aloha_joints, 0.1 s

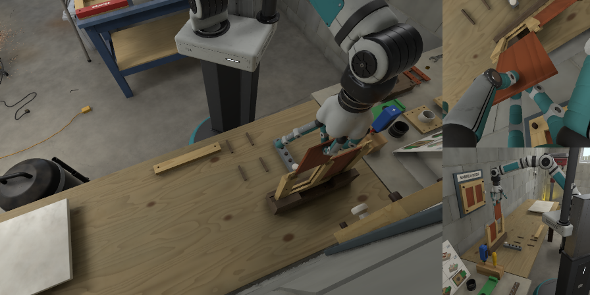R joints -52 35 72 0 73 7, 450 502 411, 0 0 -100, 70 71 0, 7, tips 0 -7 146, 110 -36 130, 8 10 148, -9 10 148, -111 -36 130. Torso joints 812. Base. Camera 805 416 906, -43 -26 -86, -41 91 -7
[-0.908, 0.607, 1.264, 0.002, 1.267, 0.117, 0.04, 0.000, -0.007, 0.146, 0.110, -0.036, 0.130, 0.008, 0.010, 0.148, -0.009, 0.010, 0.148, -0.111, -0.036, 0.130, 0.812, 0.000, 0.000, 0.000]

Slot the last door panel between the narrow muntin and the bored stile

[-0.907, 0.609, 1.270, 0.001, 1.258, 0.117, 0.00, 0.000, 0.000, 0.142, 0.111, -0.036, 0.129, 0.009, 0.005, 0.145, -0.010, 0.005, 0.146, -0.111, -0.036, 0.130, 0.812, 0.000, 0.000, 0.000]
